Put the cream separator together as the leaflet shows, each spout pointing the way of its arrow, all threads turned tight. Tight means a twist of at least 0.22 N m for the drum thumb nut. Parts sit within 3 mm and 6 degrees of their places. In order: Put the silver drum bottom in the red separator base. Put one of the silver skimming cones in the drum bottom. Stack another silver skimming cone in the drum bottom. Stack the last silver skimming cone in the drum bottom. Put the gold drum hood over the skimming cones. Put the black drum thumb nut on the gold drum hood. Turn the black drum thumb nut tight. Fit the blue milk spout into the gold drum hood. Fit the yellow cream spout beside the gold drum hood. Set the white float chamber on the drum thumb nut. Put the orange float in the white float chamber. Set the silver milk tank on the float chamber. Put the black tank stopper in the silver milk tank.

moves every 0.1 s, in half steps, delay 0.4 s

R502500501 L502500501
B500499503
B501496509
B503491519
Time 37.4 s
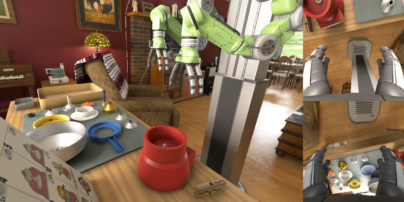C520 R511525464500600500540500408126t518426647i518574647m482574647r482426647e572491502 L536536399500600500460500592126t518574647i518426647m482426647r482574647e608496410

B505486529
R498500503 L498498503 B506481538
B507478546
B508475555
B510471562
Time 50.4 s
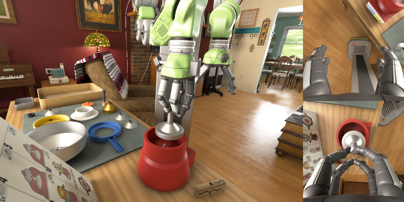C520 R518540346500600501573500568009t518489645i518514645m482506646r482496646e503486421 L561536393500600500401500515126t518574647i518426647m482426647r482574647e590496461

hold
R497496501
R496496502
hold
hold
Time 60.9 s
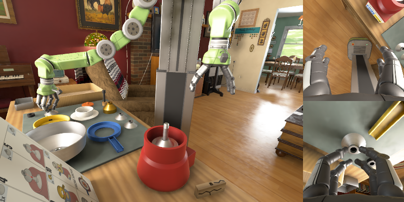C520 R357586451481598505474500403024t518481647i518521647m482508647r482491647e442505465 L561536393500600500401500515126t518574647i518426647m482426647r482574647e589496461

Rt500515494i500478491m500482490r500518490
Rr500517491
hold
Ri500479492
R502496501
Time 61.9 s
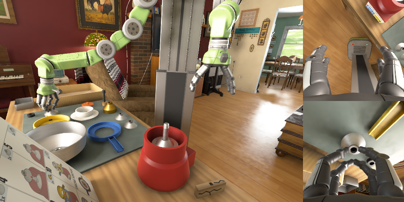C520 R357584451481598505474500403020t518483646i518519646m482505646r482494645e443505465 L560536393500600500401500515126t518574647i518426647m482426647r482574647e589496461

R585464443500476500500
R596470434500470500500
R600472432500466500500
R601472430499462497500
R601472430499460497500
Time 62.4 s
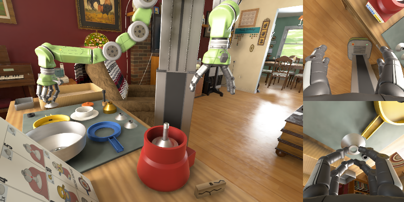C520 R367571445480598504480500402020t518483646i518519646m482505646r482494645e456509464 L561536393500600500401500515126t518574647i518426647m482426647r482574647e589496461

R600472432498460499500
R603472431500458500500
R601472430501456498500
R601472430499454497500
R600472432498454499500
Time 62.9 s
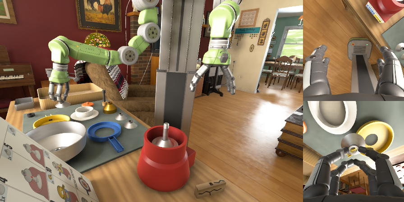C520 R396563424480598497517500402020t518483646i518519646m482505646r482494645e474512465 L561536393500600500401500515126t518574647i518426647m482426647r482574647e589496461

R602472433498454499500
R603474431499454497500
R603472431499454497500
R602472433498454499500
R603474434498454499500
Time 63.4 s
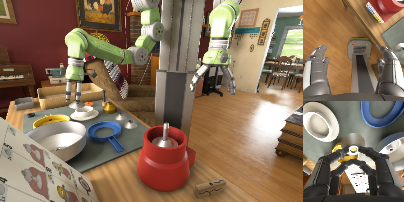C520 R423555405482598489555501417020t518483646i518519646m482505646r482494645e485512468 L561536393500600500401500515126t518574647i518426647m482426647r482574647e589496461

R603472434499454497500e506484480
R603472434499454497500e503480473 Le500500500
R603472434498454499500
R603474434498456499500
R603472434498458499500
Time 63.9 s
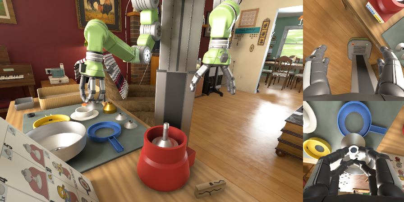C520 R448549389488598484582501443020t518483646i518519646m482505646r482494645e487509465 L561536393500600500401500515126t518574647i518426647m482426647r482574647e589496461

R605470435498458499500
R605470435499460497500
R604472436499462497500
R604474436498464499500
R604478436498468499500
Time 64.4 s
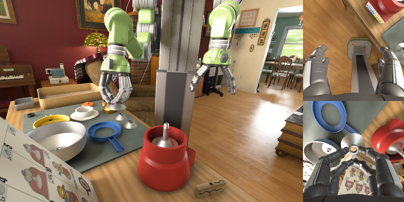C520 R475542371495598481598501480020t518483646i518519646m482505646r482494645e489505454 L561536393500600500401500515126t518574647i518426647m482426647r482574647e589496461

R597494439498476499500
R584514445498484499500
R558534462
R535544480498498499500
R514540493
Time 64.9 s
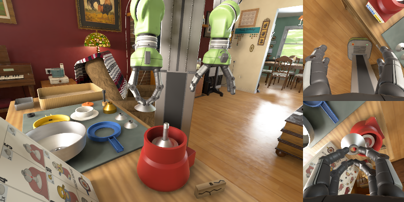C520 R503536354502598481599501511020t518483646i518519646m482505646r482494645e496499437 L561536393500600500401500515126t518574647i518426647m482426647r482574647e590496461

R504528501
R499514502
R499504502
hold
hold
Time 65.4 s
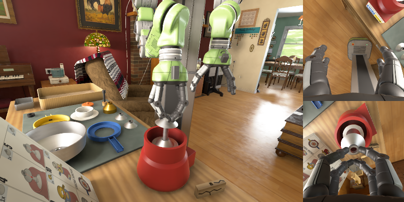C520 R514546346503598481599501516020t518483646i518519646m482505646r482494645e500500433 L561536393500600500401500515126t518574647i518426647m482426647r482574647e590496461

hold
hold
R498498503
hold
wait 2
R499514502
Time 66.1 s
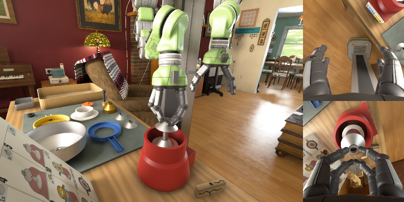C520 R514547346503598480599500516020t518483646i518519646m482505646r482494645e499501433 L561536393500600500401500515126t518574647i518426647m482426647r482574647e590496461

R499532502
R499540502
R499538502
R499536502
R499534502t500510497i500484494m500487494r500513494
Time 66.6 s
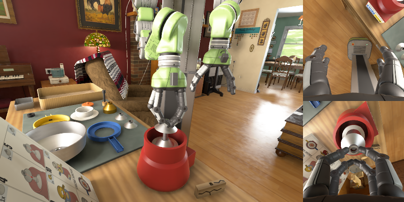C520 R514551346503598481599500516020t518483646i518519646m482505646r482494645e499502434 L561536393500600500401500515126t518574647i518426647m482426647r482574647e590496461

R499526502t500503499i500494498m500495498r500504498
R501520503t500499500i500501500m500501500r500499500
Rt500499500m500501500r500499500
Rt500498500i500502500m500502500r500499500
R499498502t500498500i500502500m500502500r500498500
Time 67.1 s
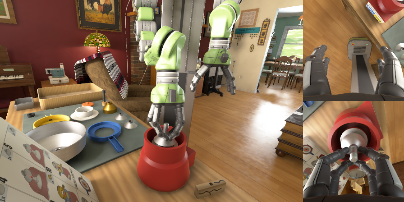C520 R514560346503598481599500516021t518483647i518519646m482505646r482494646e499504434 L561536393500600500401500515126t518574647i518426647m482426647r482574647e590496461

Rt500495500i500506500m500507500r500493500
Rt500492500i500508500m500517500r500484500
Rt500494500i500505500r500485501
Rt500498500i500501500r500489501
R501486503i500498500
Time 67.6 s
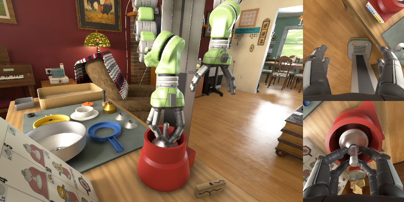C520 R514562346503598480599500516028t518479647i518523647m482509646r482490646e499505434 L561536393500600500401500515126t518574647i518426647m482426647r482574647e590496461

R501452503m500503501r500497500
R498426503
R497418505m500501500
R487426513502502501500
R468442531503508499500
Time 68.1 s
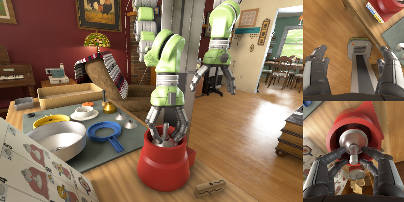C520 R514555346503598480599500516036t518474647i518526647m482525647r482475647e499504434 L561536393500600500401500515126t518574647i518426647m482426647r482574647e590496461

R447462549504516501500
R431486562506522502500
R431504565504522501500
R443516554504516501500
R460518536504510501500
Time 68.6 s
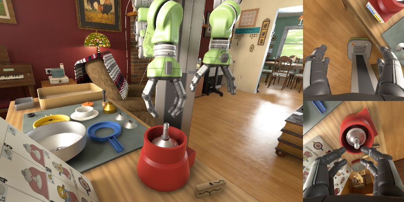C520 R507541352502598481599500510036t518474647i518526647m482525646r482474647e497501438 L561536393500600500401500515126t518574647i518426647m482426647r482574647e590496461

R481512518
R496504507
hold
hold
B499502500
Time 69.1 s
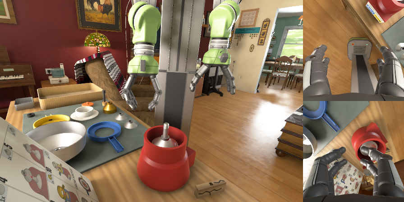C520 R494543364500599484600500498036t518474647i518526647m482526646r482474647e493504447 L561536393500600500401500515126t518574647i518426647m482426647r482574647e589496461

B497510500
B494523500
B490536500
B487546500
B485552501
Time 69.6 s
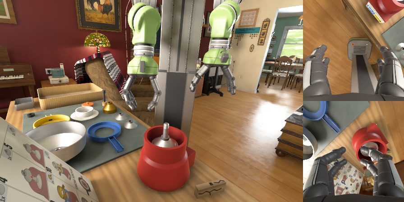C520 R495543364500599484600500498036t518474647i518526647m482526646r482474647e494504447 L562536393500600500401500515126t518574647i518426647m482426647r482574647e591496461

B484554501
B485552500
B487545500
B490535500
B493523500
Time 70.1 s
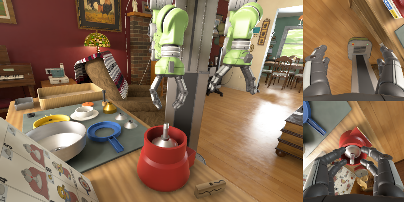C520 R522543367499599484600501498036t518474647i518526647m482526646r482474647e520504451 L589536397499600500401499514126t518574647i518426647m482426647r482574647e616496465

B497510500
hold
hold
R466508519500504500500 B500500500
R439516539502508501500
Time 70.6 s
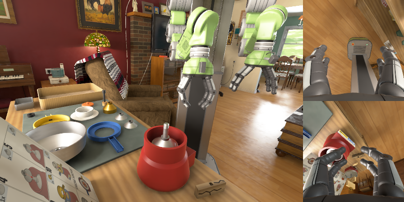C520 R539543370499599484600501498036t518474647i518526647m482526646r482474647e537504453 L606536399499600500401499515126t518574647i518426647m482426647r482574647e633496467

R418522556503516499500
R407526566504522501500
R399532570507526500500
R395532572507528500500
R396532575506530499500
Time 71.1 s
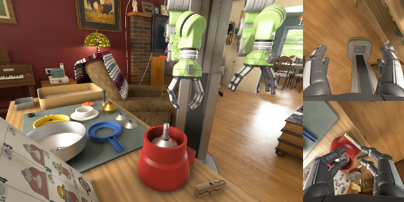C520 R526547376499599485600500492036t518474647i518526647m482526646r482474647e534507459 L605536399500600500401500514126t518574647i518426647m482426647r482574647e633496467

R401532578507532497500
R405532583508532498500
R408530586507532500500
R410530589507532500500
R412530591508532498500
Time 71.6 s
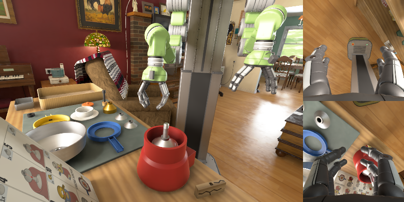C520 R499555396498600491594499466036t518474647i518526647m482526646r482474647e531510470 L605536399500600500401500514126t518574647i518426647m482426647r482574647e633496467

R414532594507530497500
R417532594506526499500
R425532592506522499500
R434532586503518499500
R454540563502510501500
